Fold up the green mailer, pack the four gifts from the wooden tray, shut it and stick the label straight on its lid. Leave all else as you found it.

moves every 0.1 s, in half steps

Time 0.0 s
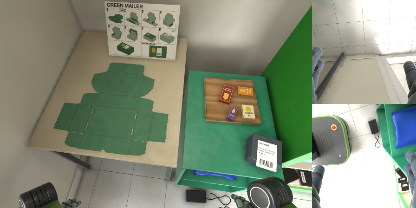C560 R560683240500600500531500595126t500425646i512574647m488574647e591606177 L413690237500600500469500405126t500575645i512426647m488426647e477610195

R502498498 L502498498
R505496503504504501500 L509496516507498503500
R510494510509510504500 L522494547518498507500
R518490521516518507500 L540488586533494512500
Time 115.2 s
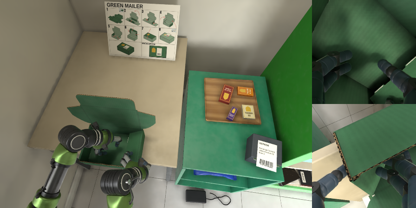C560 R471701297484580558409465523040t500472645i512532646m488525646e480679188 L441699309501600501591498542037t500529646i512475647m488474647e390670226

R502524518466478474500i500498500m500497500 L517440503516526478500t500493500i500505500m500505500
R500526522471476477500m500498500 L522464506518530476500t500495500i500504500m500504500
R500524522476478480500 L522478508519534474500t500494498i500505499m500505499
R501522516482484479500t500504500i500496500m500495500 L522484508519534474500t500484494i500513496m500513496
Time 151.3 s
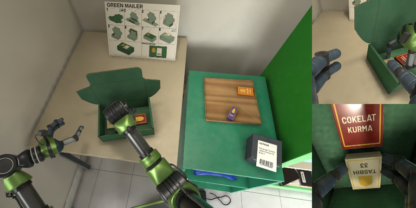C560 R445708344483598497515500401051t500466645i512534647m488534647e511670262 L405673324529538588595500469074t500547645i512455647m488455647e422679215

Rt500498500i500502500m500502500
Rt500497500i500503500m500503500
Rt500496500i500504500m500504500
Rt500494500i500505500m500505500
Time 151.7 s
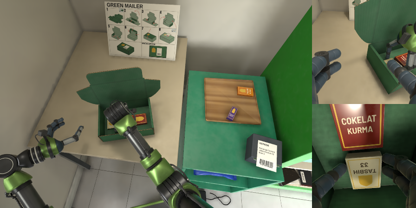C560 R446708344483598497515500401057t500463645i512537647m488537647e511670262 L405673324529538588595500469074t500547645i512455647m488455647e422679215

hold
Ri500502500
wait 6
R504498499
hold
hold
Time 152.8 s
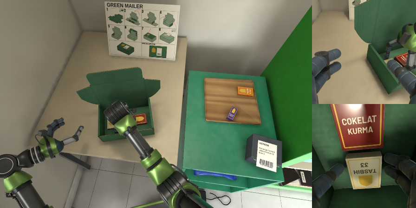C560 R446708344483598497515500401065t500459645i512540647m488540647e511670262 L405673324529538588595500469074t500547645i512455647m488455647e422679215

R502474498
R502446498t500496500i500504500m500504499
R502412500500502502500t500493500i500507500m500507499
R510392498499506506500m500506500
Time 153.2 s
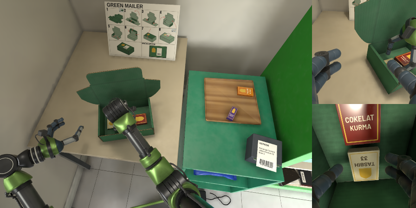C560 R446702344482598497515500401071t500456645i512543647m488543646e511669263 L405673324529538588595500469074t500547645i512455647m488455647e422679215

R534390495498526521500m500504500
R560400492495546538500
R587430487493568555500
R601454484490580563500
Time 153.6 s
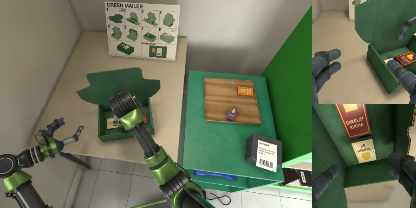C560 R453685343465594502493499400078t500452645i512547647m488547647e515671261 L405673324529538588595500469074t500547645i512455647m488455647e422679215

R609474482487586570500
R609482484487588570500
R611484484486588570500
R609484482486588570500
